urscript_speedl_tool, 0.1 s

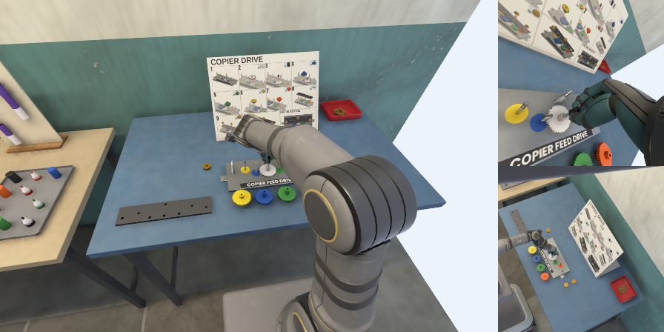R 63 495 504, 4 100 4, 59 -5 81, 7, tips 13 28 104, 20 48 105, 5 47 105. Base. Head -9 47. Camera 574, 0 73 69, 100 0 0

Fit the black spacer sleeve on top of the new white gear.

speedl(in_tool([0.000, -0.001, 0.026, 0.00, 0.00, 0.00]), a=5)
rq_move(255)
set_thumb([0.000, 0.000, 0.000])
set_index([0.000, 0.000, 0.000])
set_middle([0.000, 0.000, 0.000])
set_base([0.000, 0.000, 0.00])
set_head([0.00, 0.00])
